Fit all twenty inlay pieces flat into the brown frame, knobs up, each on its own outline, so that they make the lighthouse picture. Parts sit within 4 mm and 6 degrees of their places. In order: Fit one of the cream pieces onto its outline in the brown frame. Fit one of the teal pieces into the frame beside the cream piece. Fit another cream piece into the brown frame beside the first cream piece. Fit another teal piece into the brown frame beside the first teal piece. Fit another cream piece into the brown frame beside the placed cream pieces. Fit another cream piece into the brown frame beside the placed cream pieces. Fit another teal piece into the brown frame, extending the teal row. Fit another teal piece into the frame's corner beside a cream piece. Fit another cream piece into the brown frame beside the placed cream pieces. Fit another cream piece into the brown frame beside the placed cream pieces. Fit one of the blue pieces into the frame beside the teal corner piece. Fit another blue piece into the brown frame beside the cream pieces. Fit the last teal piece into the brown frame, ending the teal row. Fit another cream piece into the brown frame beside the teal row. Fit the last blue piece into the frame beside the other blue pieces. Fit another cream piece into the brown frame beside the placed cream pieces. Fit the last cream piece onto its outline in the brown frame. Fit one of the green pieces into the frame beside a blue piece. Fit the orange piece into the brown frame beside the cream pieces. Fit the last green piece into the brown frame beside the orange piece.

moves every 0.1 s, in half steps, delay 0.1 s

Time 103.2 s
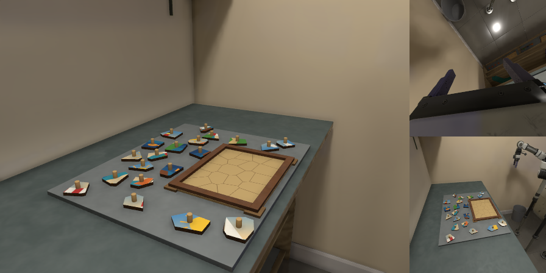C520 R688533458501600500422500437110e734507387

hold
B504500504
B514500514
B529500528
B543500541
B555500552
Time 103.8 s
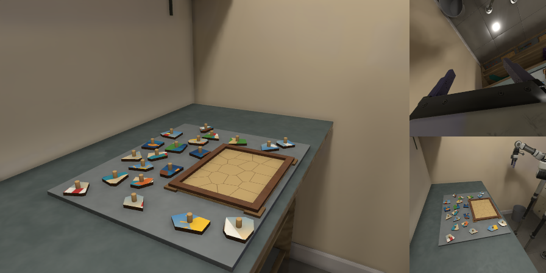C520 R677533464500600500425500433110e729507393

B562501560
B566502564
B566502563
B562502559
B554501552
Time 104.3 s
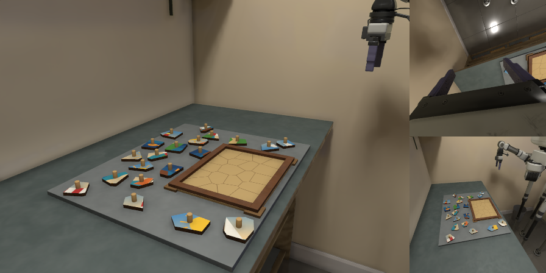C520 R625533482501600500441500419110e692507422

B542501542
B529500529
B514500514
hold
hold
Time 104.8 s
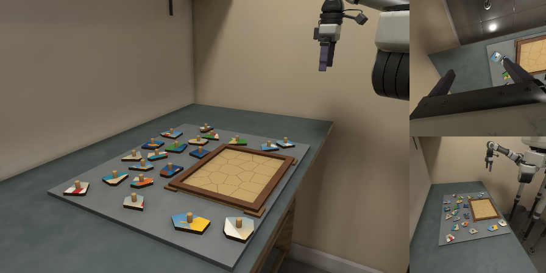C520 R596533487501600500450500413110e665507437

hold
hold
hold
hold
R496500496500500500460
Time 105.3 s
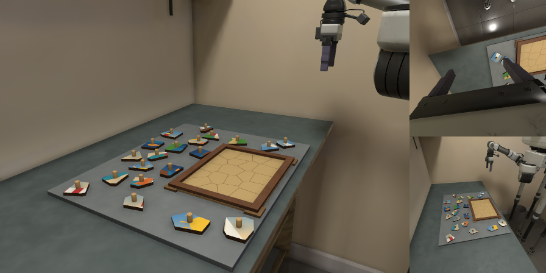C520 R597533486501600500450500414110e665507437

R490500490500502500460
R477500475500504500460
R462500459500504500500e497476497
R449500446500504500460e494458494
R442498439500504500460e491448495
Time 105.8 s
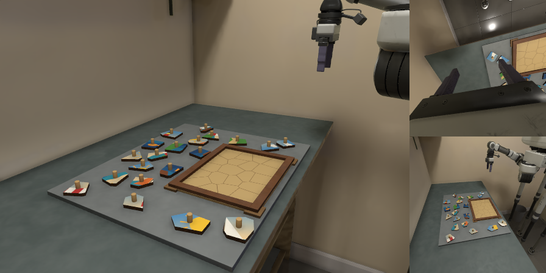C520 R591533481501600500448501415083e665505437

R439498437500504500460e487438493
R437500435499504501467e483438495
R437500435499506501500e479454505
R437500435e474470516
R437500435500504500500e468482528
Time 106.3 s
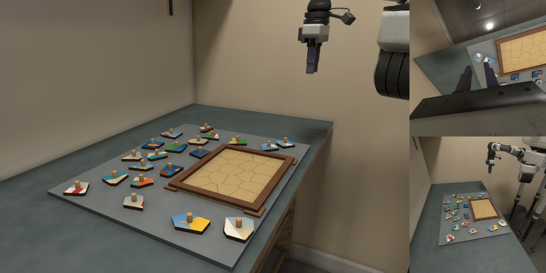C520 R575533463501600500444501417028e660490437

R437500435500504500500e464488535
R437500435499506501500e460482534
R439500437e454470528
R439500437499504501500e449476534
R437500435500504500500e440494548
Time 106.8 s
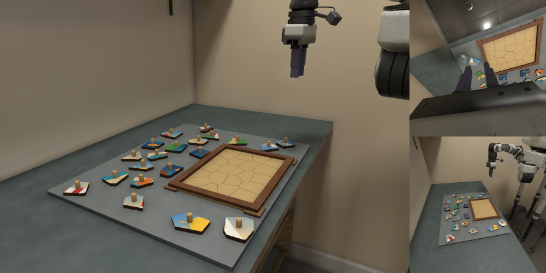C520 R561533448501600500441501419028e652486443

R437500435500506500500e435492548
R437500435e426492549
R437500435499504501500e417504553
R437500435499504501500e411508553
R439500437499506501500e402510548
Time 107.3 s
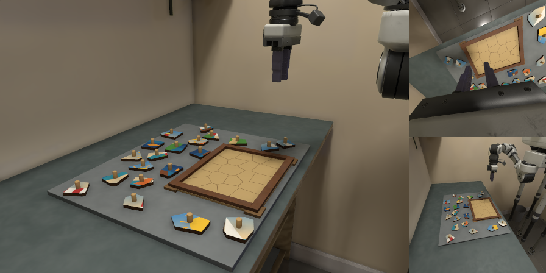C520 R546533432501600501438501421028e634483455

R440500435e398502538
R439500434500504500500e392506535
R437500435500504500500e389500527
R437502435499506501500e386508521
R439508437e390504511
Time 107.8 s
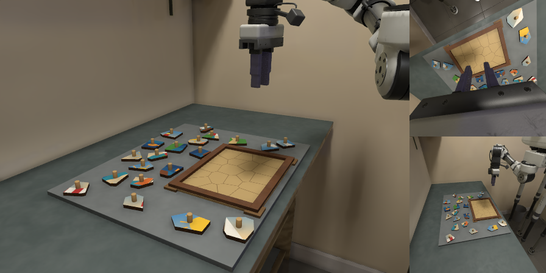C520 R529533414501600501434501425028e602484466

R439520437499504501500e386516507
R437532435500504500500e383520502
R437546435500506500500
R437556435
R439566437499504501500
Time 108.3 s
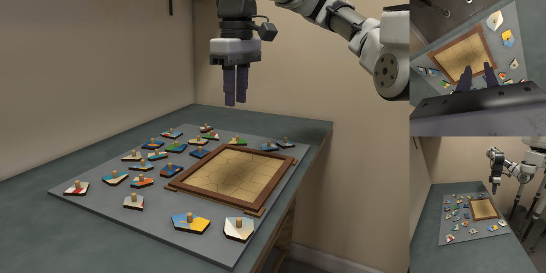C520 R515540399501600501432501427028e579487466

R439574437499504501500
R439580437499506501500
R439582437
R442580439500504500500e407524459
R445580445500504500500e417528460
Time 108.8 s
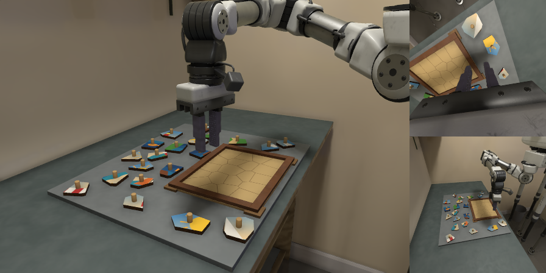C520 R499561381501600500429501430028e549492456

R456576456499506501500e434530465
R467570468
R481560482500504503500
R490550493
R497536497
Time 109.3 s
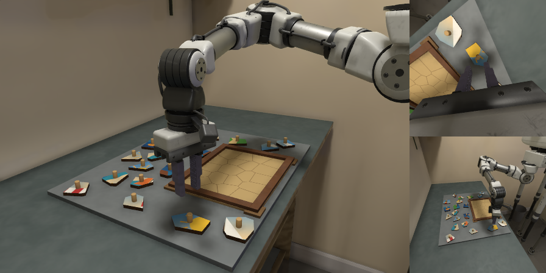C520 R492577374500600500426500432028e538499450

R497522500
R500512500
hold
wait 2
R501498501
R503500500
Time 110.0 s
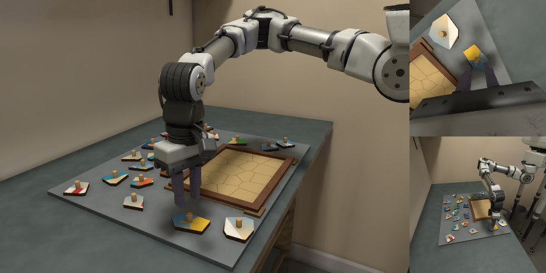C520 R491581374500600500426500432028e536502450

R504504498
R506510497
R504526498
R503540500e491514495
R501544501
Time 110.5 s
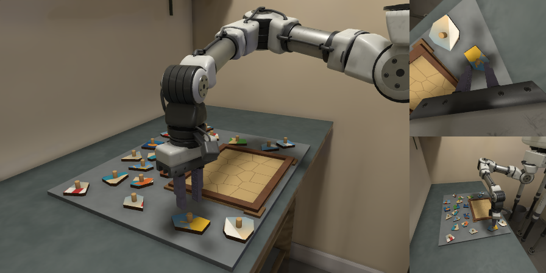C520 R492583374500600500426500432028e536503450

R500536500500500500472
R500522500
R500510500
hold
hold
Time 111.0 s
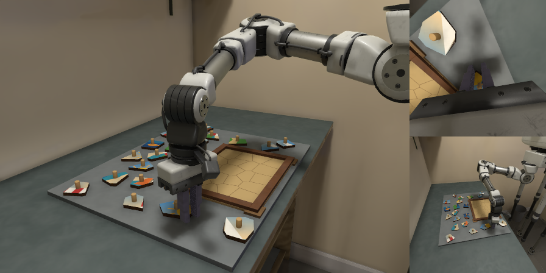C520 R492591374500600500426500432009e535506450

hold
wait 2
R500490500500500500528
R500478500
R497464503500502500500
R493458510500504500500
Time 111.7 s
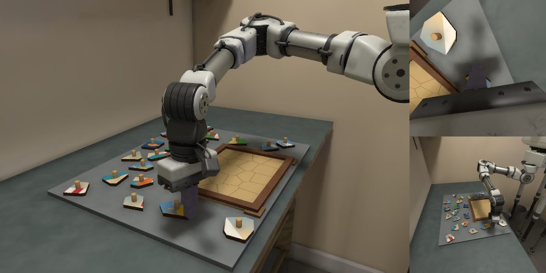C520 R492589374500600500426500432003e535505450

R482462527500512500500
R474472542500520500500e522480512
R469488550500524500500
R470502546500522500500
R480514533500516500500
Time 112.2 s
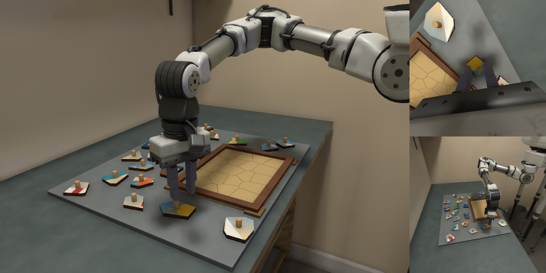C520 R487581382500600500418500443028e540502453

R488516519500510500500
R496512507
R499508501
hold
hold
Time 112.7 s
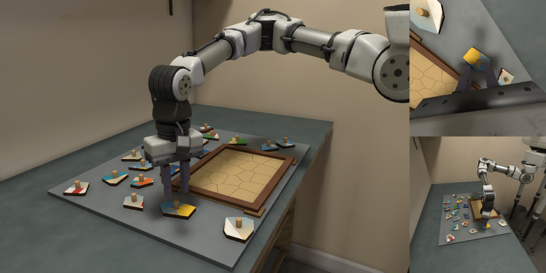C520 R485584385500600500414500448028e541503454

hold
R499514499
R499528499
R500536500
R500532500501500499472
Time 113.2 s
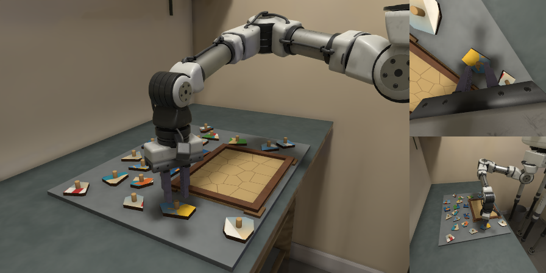C520 R485588385500600500414500448028e540505454

R501522499e493504496
R500512497
R500504500
hold
hold
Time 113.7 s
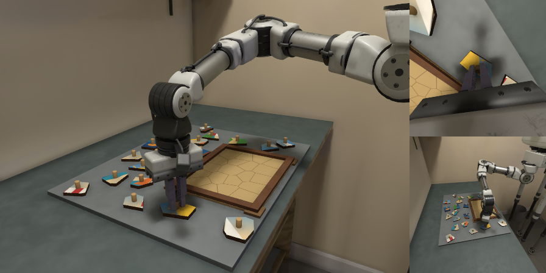C520 R485592385500600501414501448010e539507453

R500500500
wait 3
R500488500
R500474500
R500458500499498501500
R501450501500496500500
R506452514500486500500
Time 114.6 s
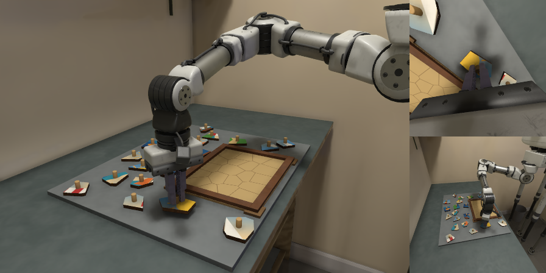C520 R485587385500600500415500448010e540505453

R511464529500474500500e529476513
R515480551500466500500
R522492565500462500500
R526500574500460500500
R526502577500460500500e566502535
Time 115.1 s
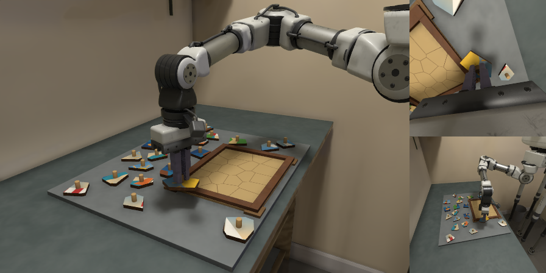C520 R488579394500600500428500431010e548501458

R526502574501460499500e563496529
R523502569501460499500
R518506556501462499500
R514510541500466500500
R509516525500474500500
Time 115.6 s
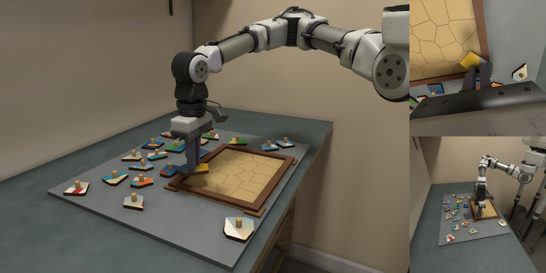C520 R494580412500600501459501409010e565503466

R505520513500484500500
R502522504
R500522500
R500518500
R500512500
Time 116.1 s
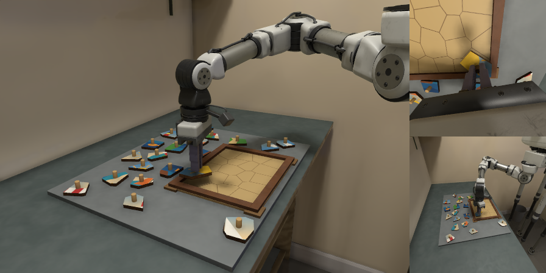C520 R495585415500600500468500405010e565506467

hold
hold
hold
R499504501
R500508503
R500512503e500496500
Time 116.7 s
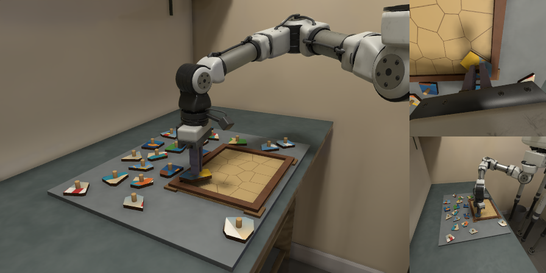C520 R495587415500600500468500405010e565507467

R500512500e496500499
R499512499
R499510499
R497508500
hold
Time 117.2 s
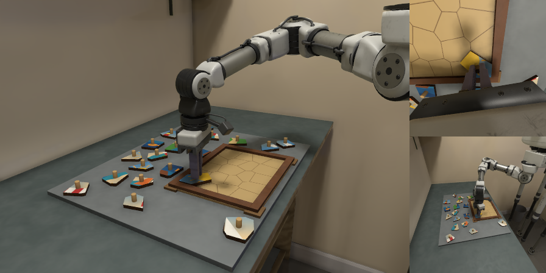C520 R494590415500600500468500405010e565507467

R500502500
R500502500
hold
hold
R500500500500500500518
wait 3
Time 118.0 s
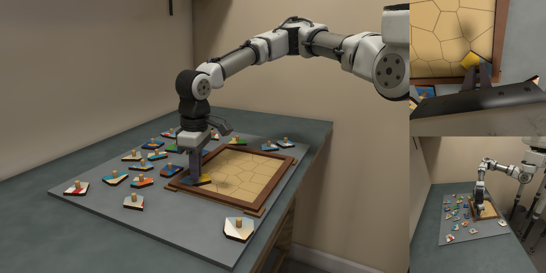C520 R494590415500600500468501405012e564508467

hold
hold
hold
R500492500
R500482500
R499468501500504500500
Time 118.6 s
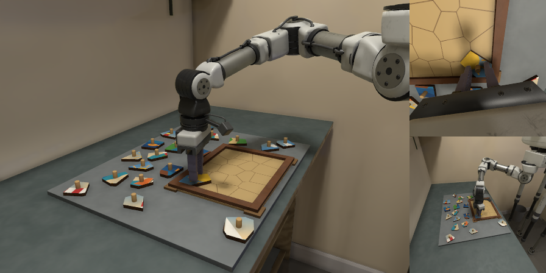C520 R494589415500600500468501405028e564507467

R493462504500508500500
R474466516500518500500e494480494
R454474528500528500500e481486491
R430486541500536500500e466498487
R414494550500538500500e459508486
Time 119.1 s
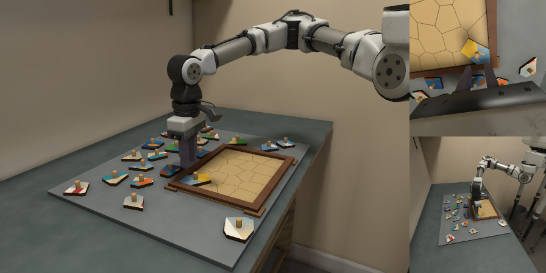C520 R486581420500600500451501413028e562504466

R405500556500538500500e447514480
R405500556500538500500e447514477
R410502555501538501500e443512473
R416502550501538501500
R433506541501538501500
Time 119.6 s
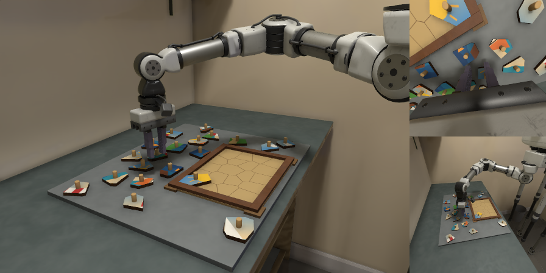C520 R463581433501600500425501433028e548507460

R451510531501534501500
R471514519501524501500
R483514509501514501500
R494512503
R497508500500502500500
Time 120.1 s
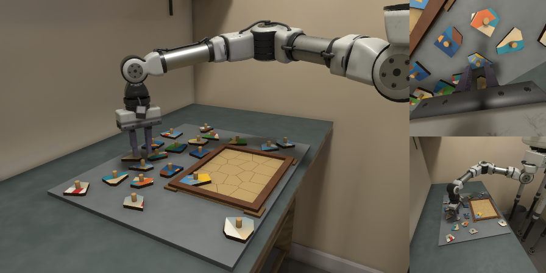C520 R456584438500600501414501449028e543511457

R500504500
hold
hold
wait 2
R500512500
R500524503
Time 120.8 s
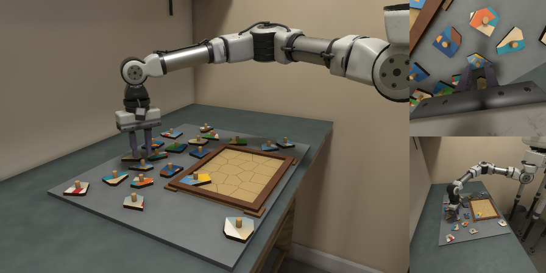C520 R456585438501600501414501449028e543511457

R500532503
R499530501501500501472e500510500
R500522500e500506500
hold
R500504500
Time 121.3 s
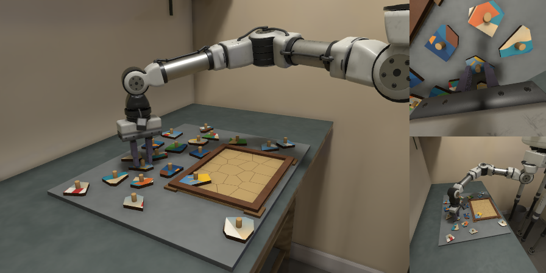C520 R456591438500600501414501449028e542514457

hold
hold
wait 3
R500488500
R501474499
R501456499
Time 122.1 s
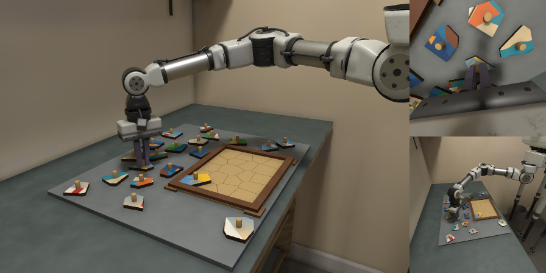C520 R456591438500600501414501449010e542514457

R506450497500498500500e507468501
R518452495500490500500
R539464490500484500500
R567480481499478499500
R590492475499476499500e567480534
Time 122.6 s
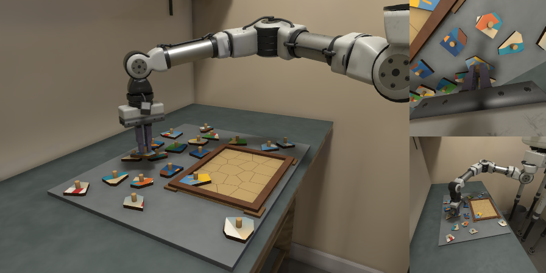C520 R459580437500600502417500444010e547507459

R604498469499476499500e576478533
R608500467499476499500e579480530
R604502469499476499500e577484526
R597504473499476499500
R579506478500476500500
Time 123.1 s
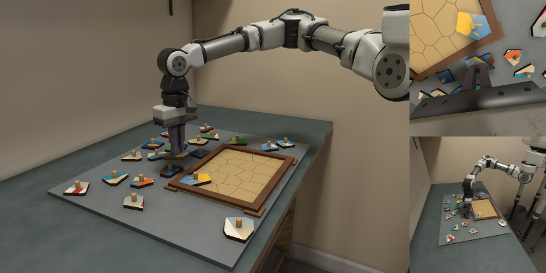C520 R484579430500600501431500428010e565502467

R558510483500478500500
R532518489500484497500
R517522494500490497500
R507522498
R503520500
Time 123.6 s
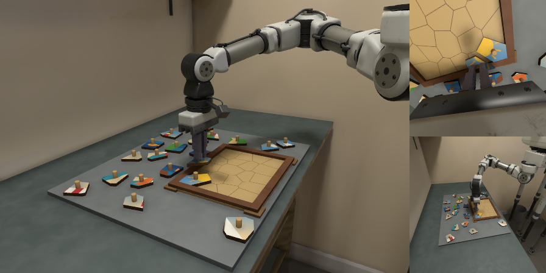C520 R497583426500600501444501417010e574504469

R500518500e497502500
R497512500
R499506501
hold
hold
